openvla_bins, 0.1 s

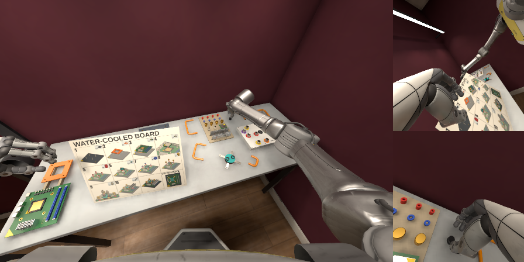R 246 -120 937, 0 68 73, -1 -73 68, 32, tips 15 27 135, 26 75 135, 7 75 135, -11 43 71. L -449 96 387, 43 42 80, -72 70 2, 29, tips 15 -28 134, 26 -73 135, 7 -74 135, -11 -44 71. Base. Camera 1458, 0 -68 -73

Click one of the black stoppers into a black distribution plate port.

129 130 130 128 128 128 78 128 128 128 128 128 128 128 128 128 128 128 128 128 128 128 128 128 128 72 128 128 128 128 128 128 128 128 128 128 128 128 128 128 128
